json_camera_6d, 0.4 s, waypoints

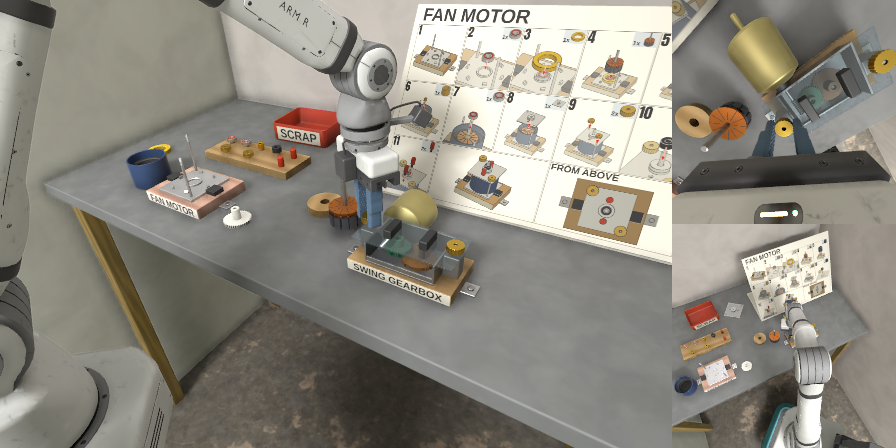R 52 -15 689, 8 83 55, 41 48 -78, 24. Base. Camera 461, -8 -82 -56
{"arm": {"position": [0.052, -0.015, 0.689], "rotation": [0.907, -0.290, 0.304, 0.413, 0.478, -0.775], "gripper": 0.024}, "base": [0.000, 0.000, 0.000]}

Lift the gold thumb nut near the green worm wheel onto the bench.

{"arm": {"position": [0.050, -0.028, 0.679], "rotation": [0.949, -0.232, 0.214, 0.306, 0.508, -0.805], "gripper": 0.013}, "base": [0.000, 0.000, 0.000]}
